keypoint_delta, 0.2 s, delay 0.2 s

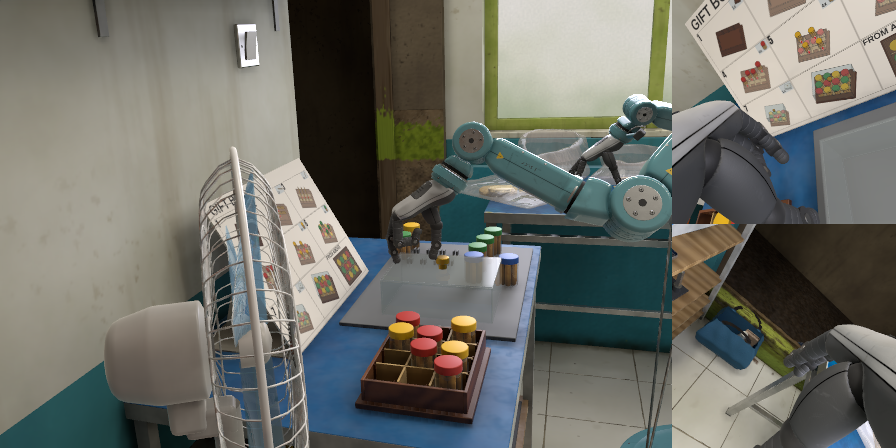R 680 431 1720, 5 100 -2, -91 6 41, 96, tips 15 -12 123, 21 106 124, 4 106 125. L 118 385 1112, -1 100 0, 99 1 14, 33, tips 15 -13 124, 15 -80 126, 6 -43 74. Base. Camera 1300, -2 28 96, 100 6 0

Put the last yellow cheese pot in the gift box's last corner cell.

L526499601506501493496501511t500500500i500500500m500500500 B500500500
